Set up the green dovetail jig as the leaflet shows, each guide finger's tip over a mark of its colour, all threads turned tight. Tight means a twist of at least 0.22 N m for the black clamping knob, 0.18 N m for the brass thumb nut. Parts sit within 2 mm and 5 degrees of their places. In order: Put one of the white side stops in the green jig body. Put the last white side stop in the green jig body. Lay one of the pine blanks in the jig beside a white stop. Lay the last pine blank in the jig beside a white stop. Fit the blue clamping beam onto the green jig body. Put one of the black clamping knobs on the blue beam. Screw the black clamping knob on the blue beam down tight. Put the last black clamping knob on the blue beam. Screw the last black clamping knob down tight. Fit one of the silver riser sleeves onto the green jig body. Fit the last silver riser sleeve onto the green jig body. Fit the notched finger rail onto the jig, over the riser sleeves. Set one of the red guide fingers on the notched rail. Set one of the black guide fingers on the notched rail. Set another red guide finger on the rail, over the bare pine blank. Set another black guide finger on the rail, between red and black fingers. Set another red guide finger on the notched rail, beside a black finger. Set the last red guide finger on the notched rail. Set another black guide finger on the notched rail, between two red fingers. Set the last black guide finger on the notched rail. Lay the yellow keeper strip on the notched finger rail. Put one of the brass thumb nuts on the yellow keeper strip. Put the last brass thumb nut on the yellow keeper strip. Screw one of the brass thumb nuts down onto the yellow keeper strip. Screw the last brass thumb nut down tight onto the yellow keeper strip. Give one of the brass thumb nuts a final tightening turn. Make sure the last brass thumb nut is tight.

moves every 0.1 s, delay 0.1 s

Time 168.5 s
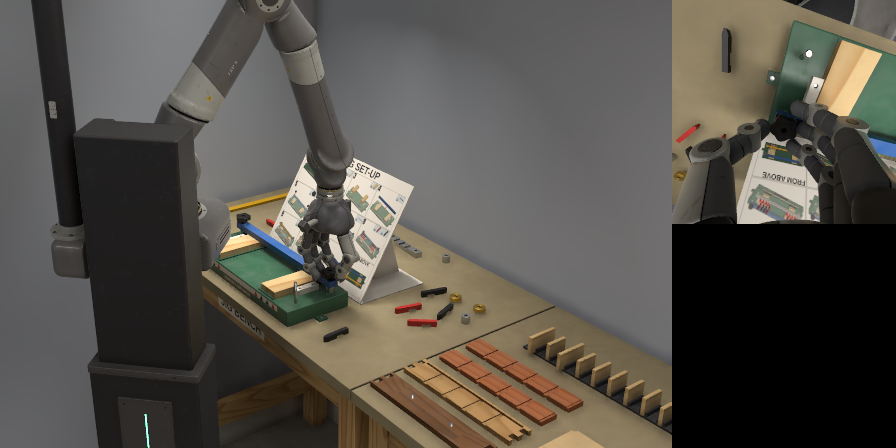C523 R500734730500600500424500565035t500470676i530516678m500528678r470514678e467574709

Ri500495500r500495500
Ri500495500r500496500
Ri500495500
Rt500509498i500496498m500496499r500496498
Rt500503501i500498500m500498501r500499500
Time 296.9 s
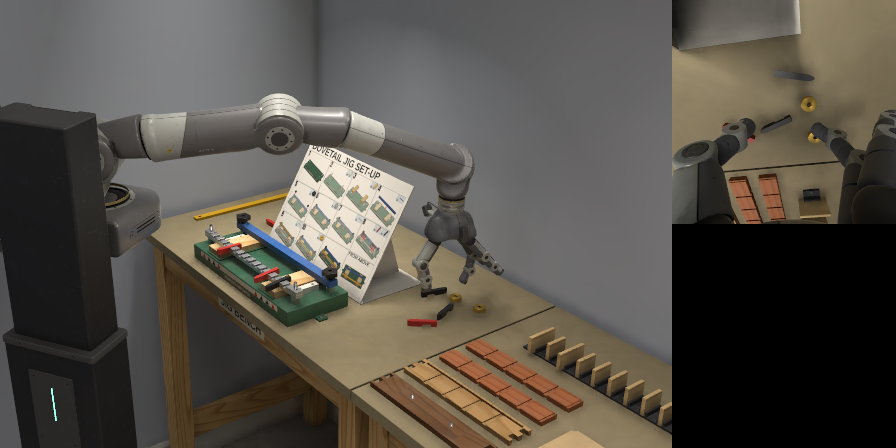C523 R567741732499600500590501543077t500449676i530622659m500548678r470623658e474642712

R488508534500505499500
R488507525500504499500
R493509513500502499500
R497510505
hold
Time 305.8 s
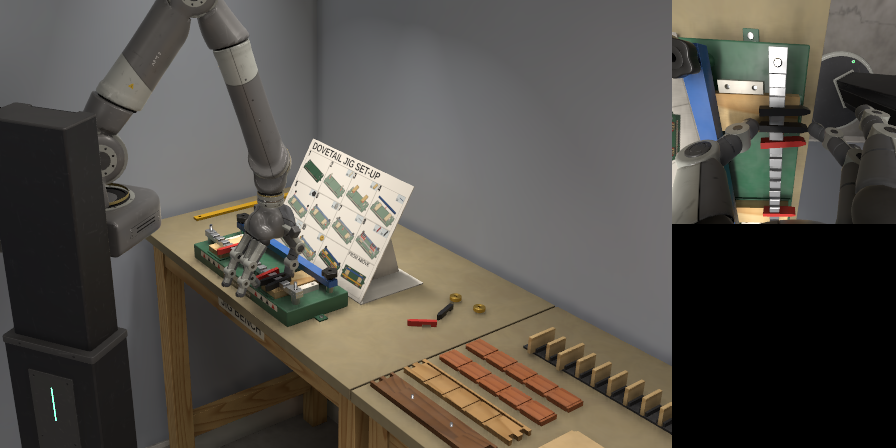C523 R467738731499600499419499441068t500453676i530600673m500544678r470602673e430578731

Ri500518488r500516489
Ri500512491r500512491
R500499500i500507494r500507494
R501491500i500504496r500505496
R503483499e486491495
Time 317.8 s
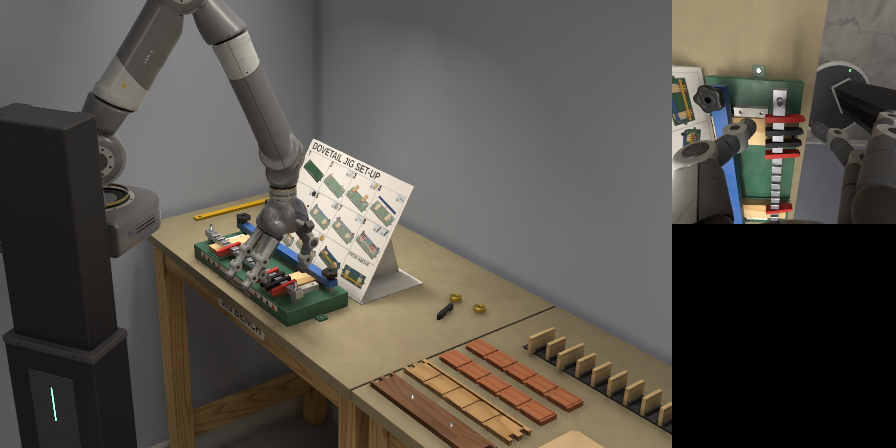C523 R475731721500600499420500440075t500450676i530622660m500548678r470624657e427575724

hold
hold
hold
R497496510t500508500i500503497m500492500
R494491523t500512500m500488500
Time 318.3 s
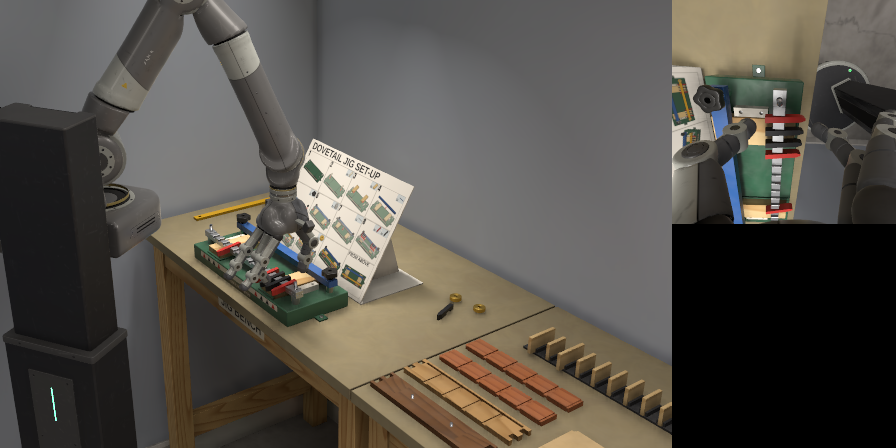C523 R475730722500600499420499440074t500450676i530622660m500548678r470625657e427575724

R491490535t500512500m500488500
R489490542t500512500m500488500e484494515
R487490546t500512500m500488500e484495515
R487490548500499500500t500512500m500488500
R487491549t500501500m500499500
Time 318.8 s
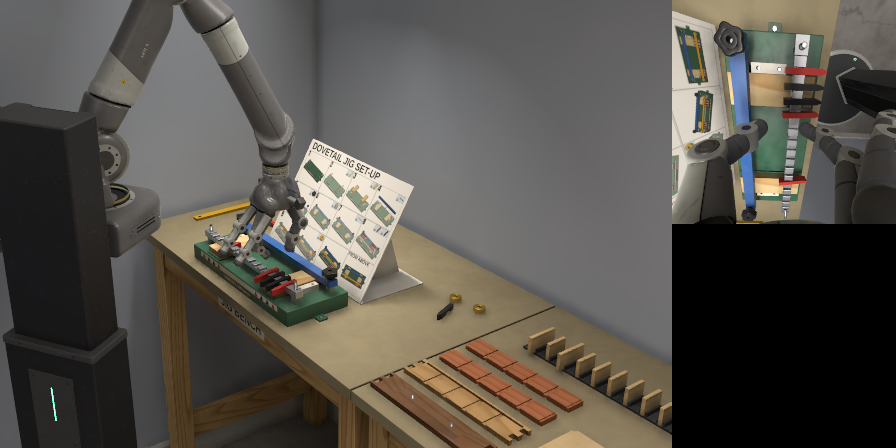C523 R469725743500600499420499440038t500467676i530621660m500529678r470625657e419572732

R487491549t500507498i500502498m500489497r500497503
R487491548501499500500t500503500i500504497m500497500r500500499
R487491548501498500500t500504500m500496500
R487493548501496501500t500503501r500501499
R488496549501492500500t500506498i500500499m500490497r500502498
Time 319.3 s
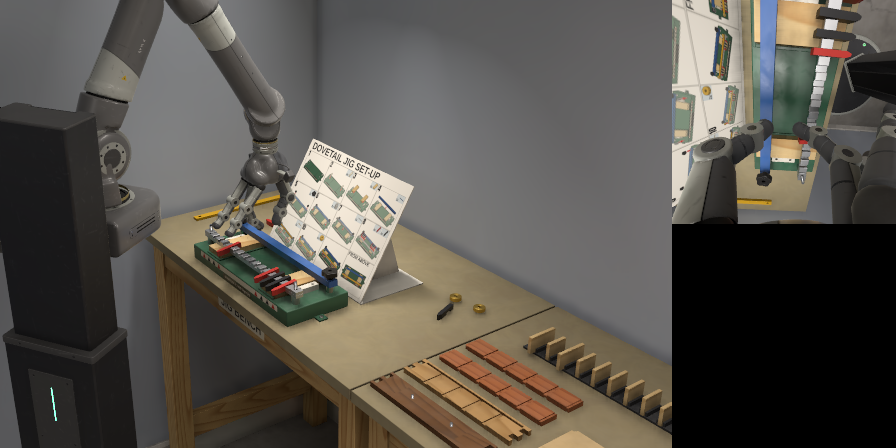C523 R461720770500600499422500438025t500474675i530624658m500522677r470621660e410571742

R488500550501487500500t500515495i500494505m500477491r500499501
R487504550500483500500t500503499i500501500m500497499r500503497
R489507549500479500500t500497502i500503498m500510504r500505496
R489508549501477501500
R489509549501476500500
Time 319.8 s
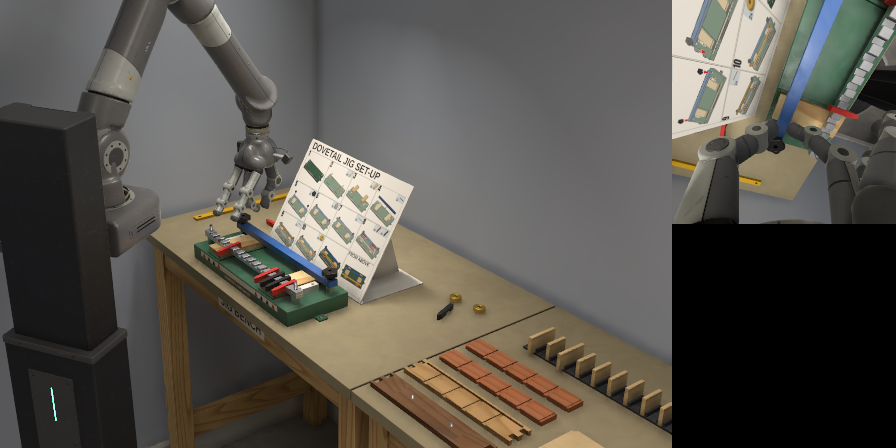C523 R454721798500600499445499417014t500479675i530624657m500517677r470623659e408576753

R489509549501477500500
R489509549501477500500
R489509549501477500500
R490509548501477500500t500499500
R489508549501476500500
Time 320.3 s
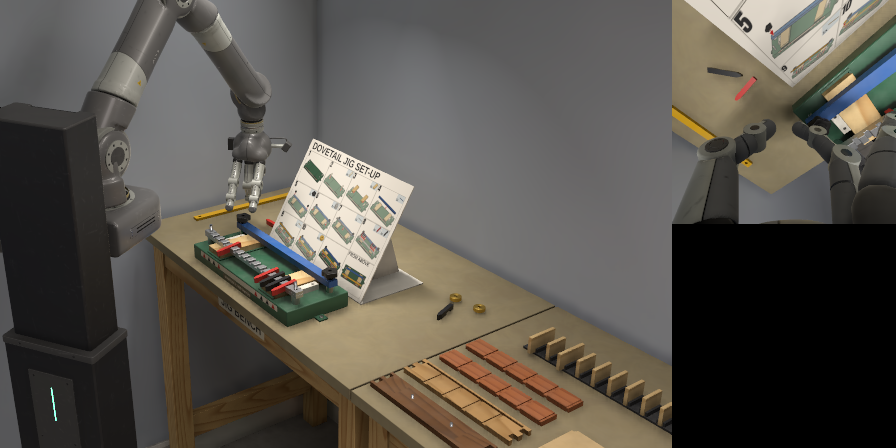C523 R448726826500600499487499401021t500477676i530625657m500521678r470625657e410586767

R489508549501476500500
R489509549501477500500
R489510548501477500500
R491510548501476500500
R499512543501471500500e511533519
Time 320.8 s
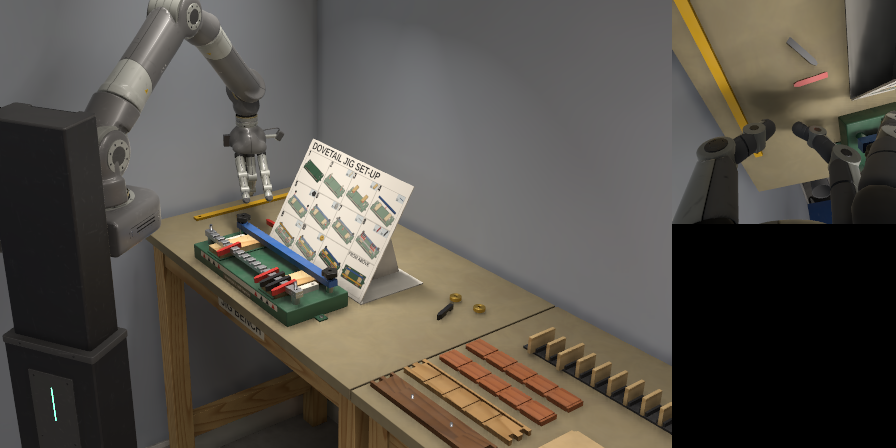C523 R441732853500600499533499406022t500476676i530625657m500521678r470625657e412600780

R509514534501466500500e517533513
R526515510501467500500e524524502
R538514487501469500500
R542512475502473500500
R540511474501476500500
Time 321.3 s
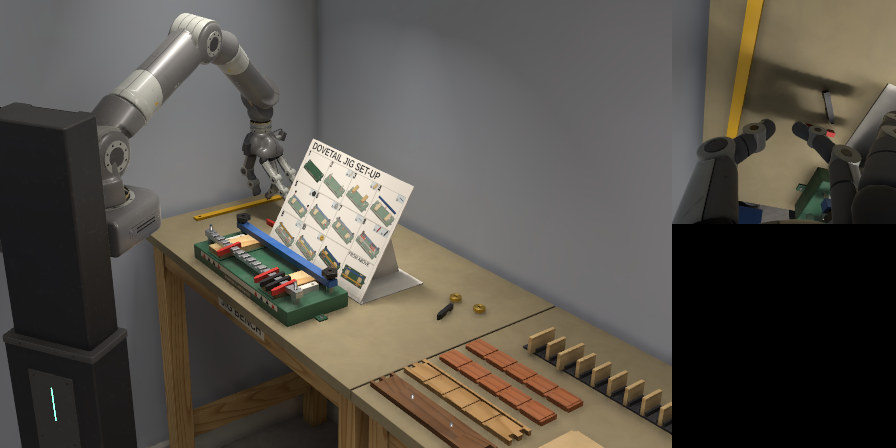C523 R453739860500600499582499442022t500476676i530625657m500521678r470625657e422615785

R532512478500480500500
R525511484500484500500
R517511489500489500500
R511510493500494500500
R505507497
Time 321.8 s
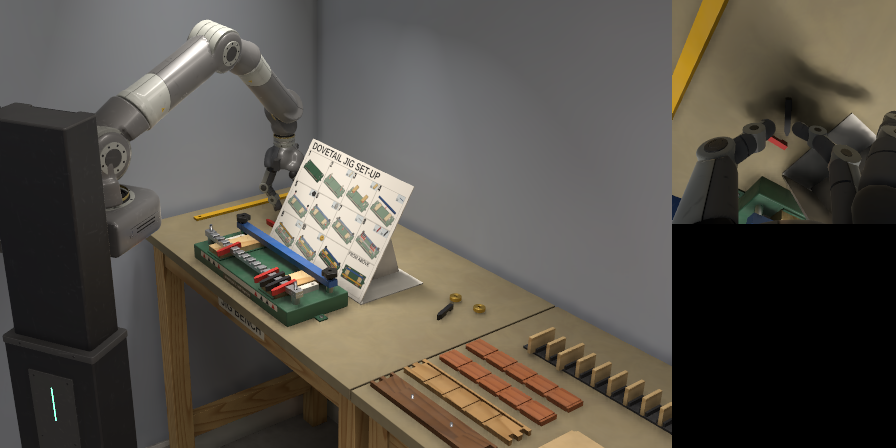C523 R468746851500600500596500470022t500476676i530625657m500521678r470625657e433618779

R501502499
hold
hold
R500506500
R500512500
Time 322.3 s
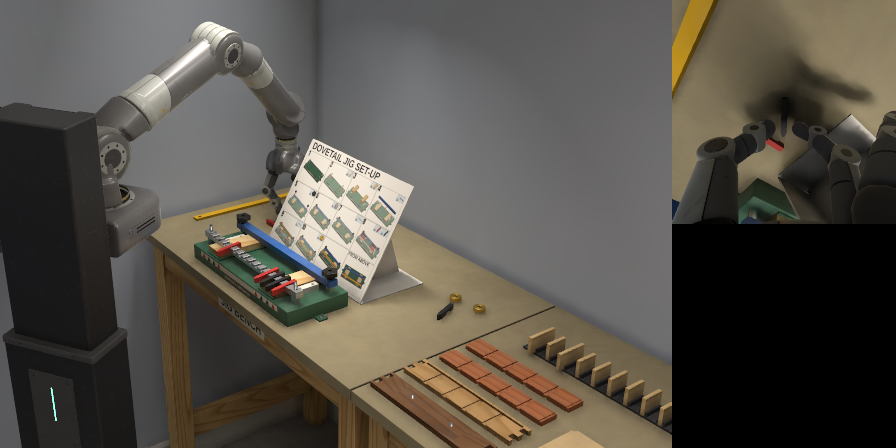C523 R468747850500600500596500471022t500476676i530625657m500521678r470625657e434619779

R500513500
R499510501
R499507500
R500505500
hold
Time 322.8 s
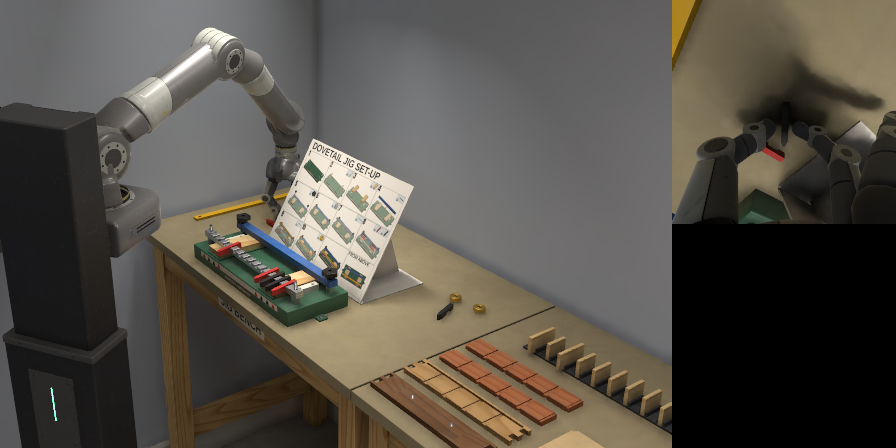C523 R468753850500600499596500471022t500476676i530625657m500521678r470625657e435623780

hold
Rt500504500m500496500
Rm500495500
Rt500504500m500495500
Rt500505500m500495500
Rm500495500
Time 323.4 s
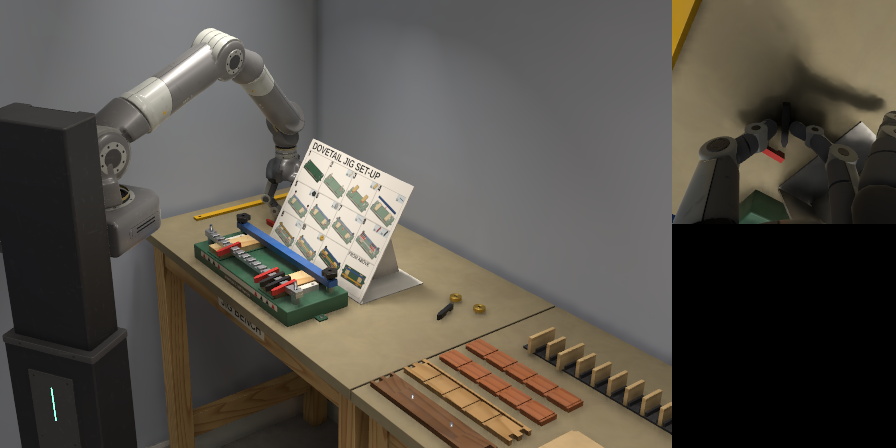C523 R468753851500600500596500471015t500479676i530625657m500517678r470625657e435623781

R501502499t500505500m500495500
Rt500505500m500495500
Rt500504499m500494498r500499501
Rt500512494i500497503m500480490r500496504
Rt500521489i500493506m500468481r500493506
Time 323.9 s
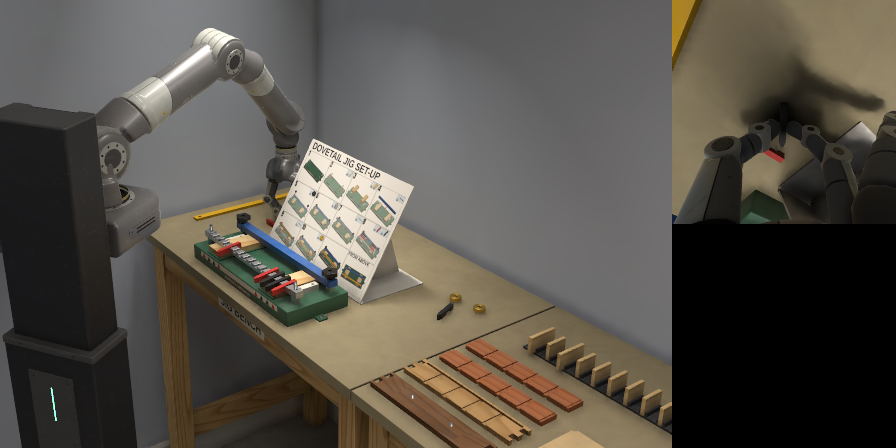C523 R468753851500600500596500471007t500483676i530625657m500513679r470625657e435623780

R501501500t500523488i500491508m500464478r500491507
R501498500t500523489i500492506r500491507
R500494500i500492506r500494504
R499491500i500493505r500497502
R499491500
